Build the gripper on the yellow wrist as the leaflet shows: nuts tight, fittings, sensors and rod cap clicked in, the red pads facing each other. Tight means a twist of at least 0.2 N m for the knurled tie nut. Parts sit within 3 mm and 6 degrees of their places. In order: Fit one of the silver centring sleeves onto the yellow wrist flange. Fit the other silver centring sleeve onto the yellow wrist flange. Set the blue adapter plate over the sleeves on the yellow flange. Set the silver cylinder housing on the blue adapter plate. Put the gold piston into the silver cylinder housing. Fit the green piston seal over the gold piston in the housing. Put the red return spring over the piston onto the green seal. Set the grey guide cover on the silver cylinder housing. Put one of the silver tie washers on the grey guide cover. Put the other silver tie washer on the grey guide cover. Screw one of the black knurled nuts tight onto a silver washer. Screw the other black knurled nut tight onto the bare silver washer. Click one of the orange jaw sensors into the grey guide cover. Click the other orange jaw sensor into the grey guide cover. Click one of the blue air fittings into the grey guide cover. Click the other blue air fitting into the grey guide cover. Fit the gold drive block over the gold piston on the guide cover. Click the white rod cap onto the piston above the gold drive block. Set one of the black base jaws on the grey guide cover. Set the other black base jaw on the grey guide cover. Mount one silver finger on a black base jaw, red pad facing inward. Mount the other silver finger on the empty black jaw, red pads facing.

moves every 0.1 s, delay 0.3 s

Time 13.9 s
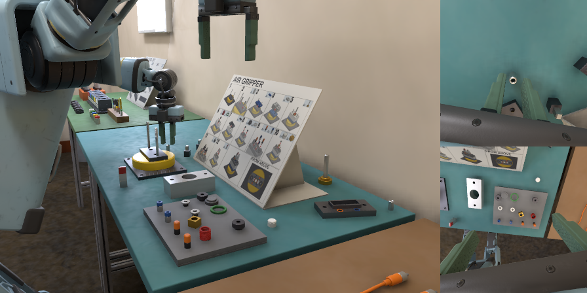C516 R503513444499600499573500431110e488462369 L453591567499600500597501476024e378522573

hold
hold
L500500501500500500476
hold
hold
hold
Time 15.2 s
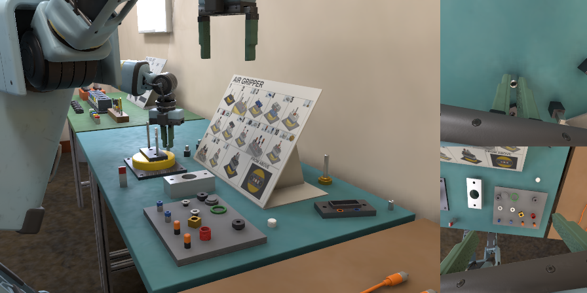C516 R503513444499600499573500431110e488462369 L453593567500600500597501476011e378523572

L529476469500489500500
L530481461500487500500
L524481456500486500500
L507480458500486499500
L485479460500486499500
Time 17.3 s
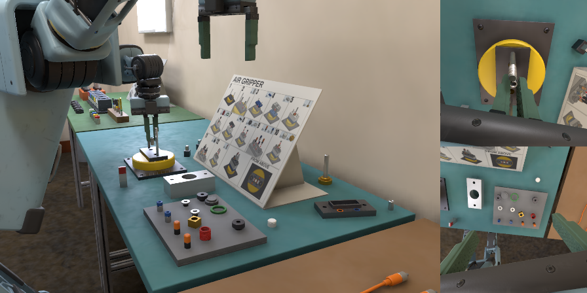C516 R503513444499600499573500431110e488462369 L446578529500600500596500528011e381519571

hold
hold
hold
L500502500
L500505500
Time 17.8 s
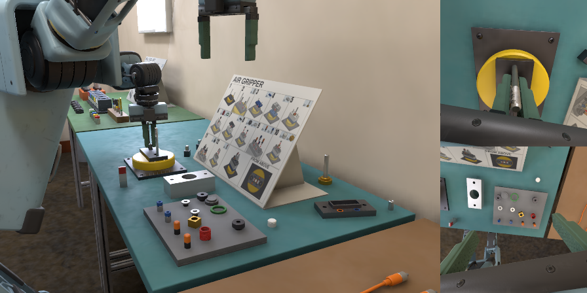C516 R503513444499600499573500431110e488462369 L445582531500600500596500529011e380521572

L500506500
L500505500
hold
hold
L500501500500500500515
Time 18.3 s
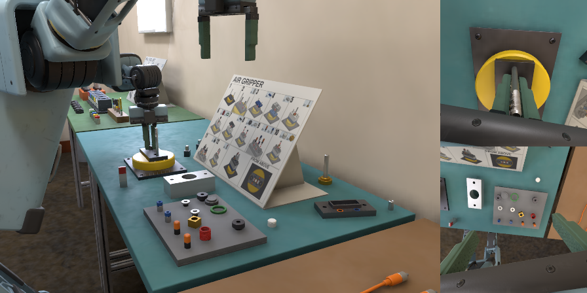C516 R503513444499600499573500431110e488462369 L445584531500600500596500529011e380521572

L500501500500500500511
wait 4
L500499500
L500491500
L500481500
L500468500
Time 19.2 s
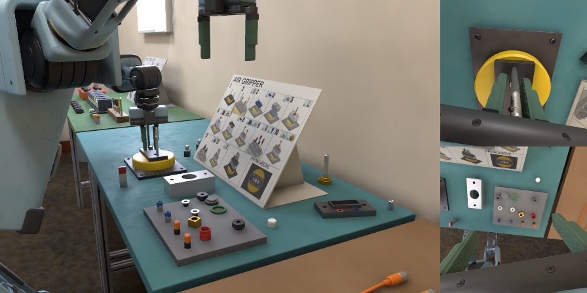C516 R503513444499600499573500431110e488462369 L445585531500600500596500529022e380522572

L500458501
L499451501
L496449503e497470502
L487454513
L477462523
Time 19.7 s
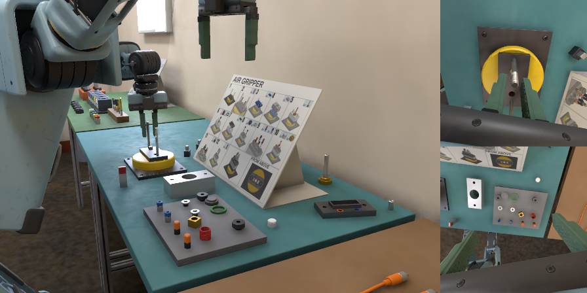C516 R503513444499600499573500431110e488462369 L445569532500600500596500529022e380512573

L469472530
L466478535
L465481536
L464481536
L464481536e455492505
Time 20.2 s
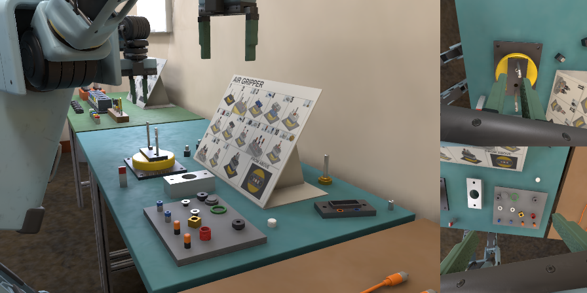C516 R503513444499600499573500431110e489461369 L435549540501600500596499529022e368503577

L464481536
L464481536
L464481536
L464481537501500501500
L465481536
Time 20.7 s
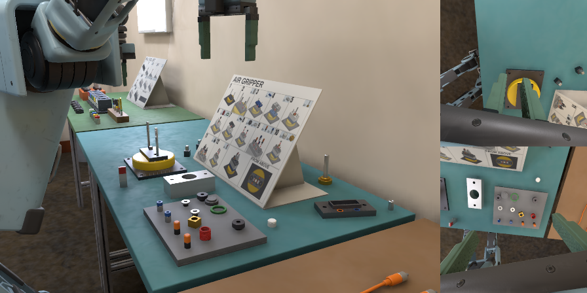C516 R503513444499600499573500431110e489462369 L415538560501600499596500528022e343500581

L467482533e472495494
L471485529
L478489522
L485493515
L494495507
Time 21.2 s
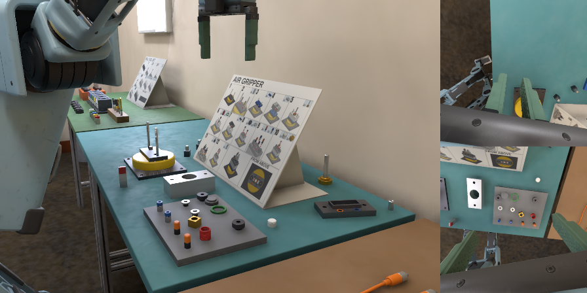C516 R503513444499600500573500431110e488462369 L396528579500600500596500528022e324499578

L499498502
L500500500
hold
hold
hold
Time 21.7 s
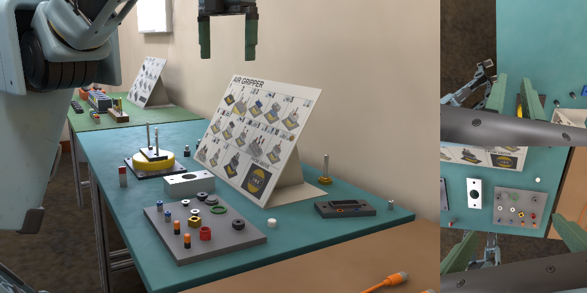C516 R503513444499600499573500431110e488462369 L389524586500600500596500528022e319499577

R502499499
R504499497501501500500
R506498496502502500500
R508498494503502500500e498504493
R509497493503502501500e497504492
R510497492503502501500e497506491
R512497491504502501500e498509489
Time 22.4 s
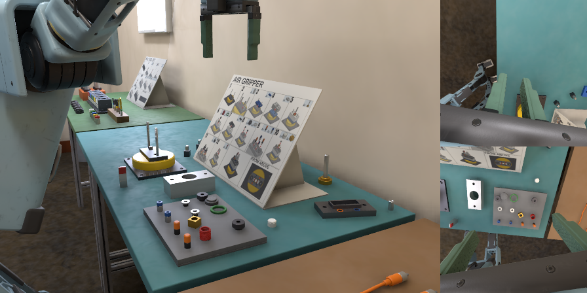C516 R505513443499600501572501430110e489463368 L389524586500600500596500528022e319499577

R514497489504503500500e498511488
R515498487504503501500e498512488
R516498486505503501500e498514487
R517498486506503501500e498515486
R517501485506503502500e499517487
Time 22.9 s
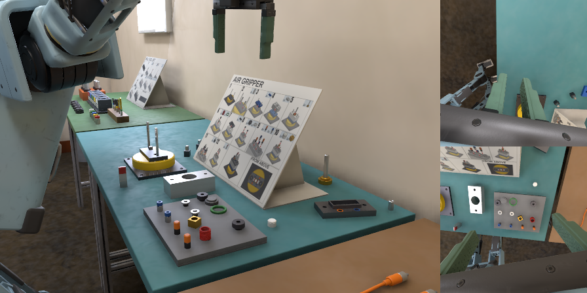C516 R511511439498600508569507428110e487467362 L389524586500600500596500528022e319499577

R517503485506502502500e500519488
R518504485506502502500e501520489
R518505486506502503500e502521491
R517508487506501503500
R517510488507500503500e504525493
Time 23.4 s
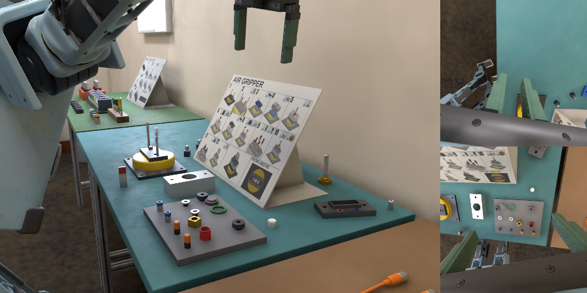C516 R520511431495598519564518426110e487476355 L389524586500600500596500528022e319499577

R517511490507499503500e505525495
R517513492506499503500e508525499
R516515495505498503500e509525501
R515515499505497503500e510522504
R515516502505496503500e512523507
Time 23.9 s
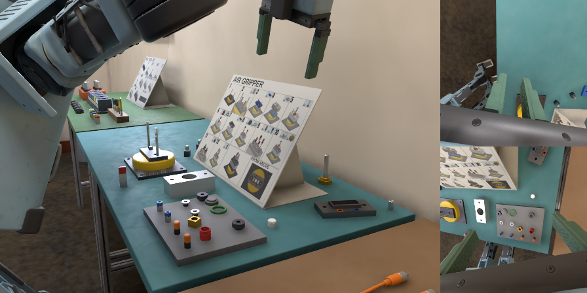C516 R530516425490594532562531428110e489489351 L389524586500600500596500528022e319499577

R514516505505495502500e513521509
R514515508504494502500e513517511
R513514510503493502500e515515515
R512512513502493501500e515513517
R511510515501492500500e516511518
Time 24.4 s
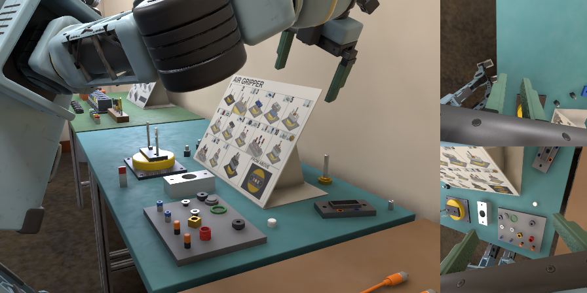C516 R538524425482589541565542437110e495502354 L389524586500600500596500528022e319499577

R511508516501492499500e516508520
R511506518500492499500e514501520 Le499499501
R510503518499491498500e514497521
R511499518499491497500e514495522
R511498518498493497500e514493523
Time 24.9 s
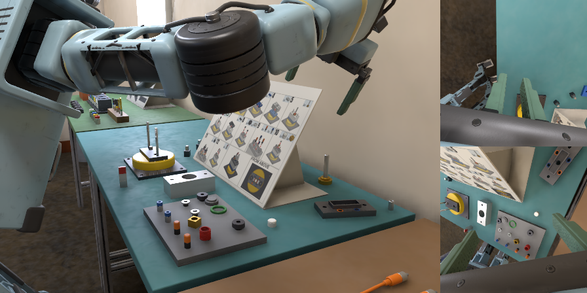C516 R545530432474587541572546448110e503509363 L389524586500600500596500528022e319498577

R513499518496496498500e512491524
R515503519493501499500e512486526
R518507519491505500500e511487529
R519506516491507500500e510487529
R518503514491508499500e508485527
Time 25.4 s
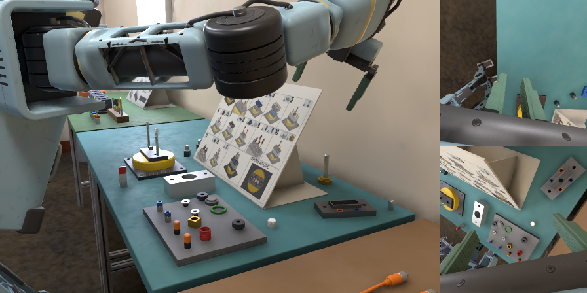C516 R551530442472590534581541457110e510506376 L389524586500600500596500528022e319499577

R517500511491509498500e505484524
R515499509491509498500e504484523
R514497508492509497500e502483521 Le498498500
R514497506492510497500e500486519
R513494504492510496500e500487518
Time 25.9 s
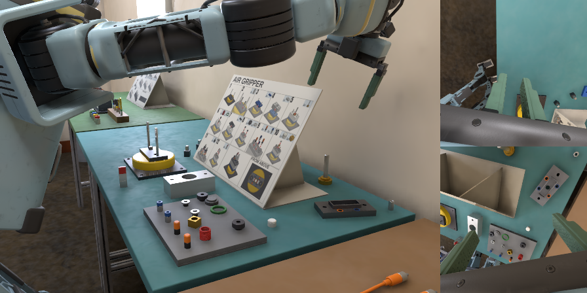C516 R561532450477595521574531441110e515498391 L389524586500600500596500528022e319499577

R513491502493509495500e499485516
R512490501494508495500e498486514
R511490500495508495500e499487513
R511488499495507495500e497487512
R509489498496507496500e497490509
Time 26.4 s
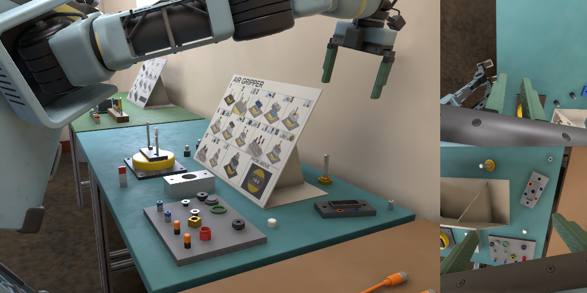C516 R568529453486599510564517425110e515489402 L389524586500600500596500528022e319498577

R508489498497506496500e497490507
R507492498497505496500e498491507
R506492498497504497500
R504493498498503497500
R503495499499502498500
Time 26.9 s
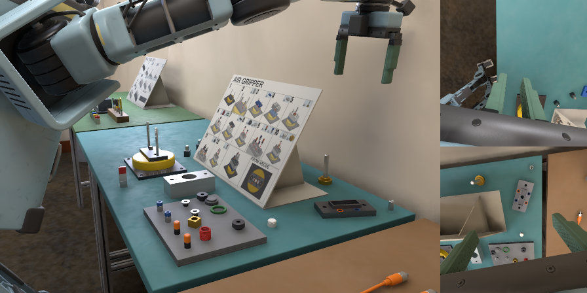C516 R574523453495600503554505416110e513483408 L389524586500600500596500528022e319498577

R502498499
hold
hold
R500502500500500499460
R503510500500500498460
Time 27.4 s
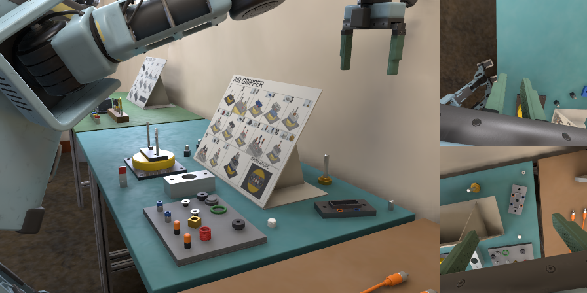C516 R576520452500600500549500413110e513481410 L389524586500600500596500528022e319498577

R507519499501500497460
R512531498503500496460
R516540498504500494460
R518545498504500492460
R518545498505500491472
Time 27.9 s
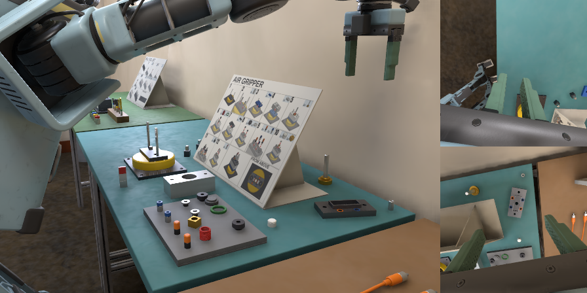C516 R578526452503600501550500413075e514484407 L389524586500600500596500528022e319498577

R518544498506500490500
R518544498506501489500
R518545498505501490500
R518544498505500490500e501518492
R517545498505500490500e501516495
